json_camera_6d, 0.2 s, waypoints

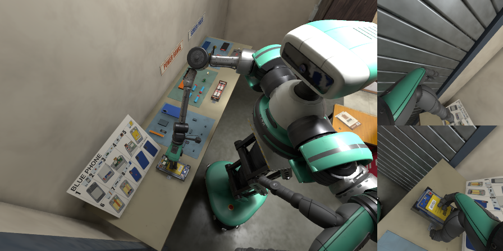R -61 198 1017, 4 51 86, -41 79 -46, 60, tips 15 8 124, 24 83 124, 6 83 124, -10 40 66, -21 39 60. L 104 139 281, -81 -12 58, 47 -72 51, 96, tips 15 12 123, 21 -106 124, 4 -106 125, -13 -107 122, -28 -104 102. Base. Camera 1000, -2 -55 -83
{"right": {"position": [-0.061, 0.198, 1.017], "rotation": [0.912, 0.334, -0.240, -0.409, 0.790, -0.456], "gripper": 0.060, "thumb": [0.015, 0.008, 0.124], "index": [0.024, 0.083, 0.124], "middle": [0.006, 0.083, 0.124], "ring": [-0.010, 0.040, 0.066], "little": [-0.021, 0.039, 0.060]}, "left": {"position": [0.104, 0.139, 0.281], "rotation": [-0.354, -0.683, -0.639, 0.471, -0.720, 0.509], "gripper": 0.096, "thumb": [0.015, 0.012, 0.123], "index": [0.021, -0.106, 0.124], "middle": [0.004, -0.106, 0.125], "ring": [-0.013, -0.107, 0.122], "little": [-0.028, -0.104, 0.102]}, "base": [0.000, 0.000, 0.000]}

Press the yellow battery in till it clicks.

{"right": {"position": [-0.055, 0.204, 1.039], "rotation": [0.911, 0.334, -0.242, -0.408, 0.813, -0.416], "gripper": 0.066, "thumb": [0.015, 0.008, 0.124], "index": [0.023, 0.088, 0.125], "middle": [0.007, 0.088, 0.126], "ring": [-0.010, 0.041, 0.066], "little": [-0.021, 0.039, 0.060]}, "left": {"position": [0.105, 0.139, 0.282], "rotation": [-0.354, -0.683, -0.639, 0.471, -0.720, 0.510], "gripper": 0.096, "thumb": [0.015, 0.012, 0.123], "index": [0.021, -0.106, 0.124], "middle": [0.004, -0.106, 0.125], "ring": [-0.013, -0.107, 0.122], "little": [-0.028, -0.104, 0.102]}, "base": [0.000, 0.000, 0.001]}
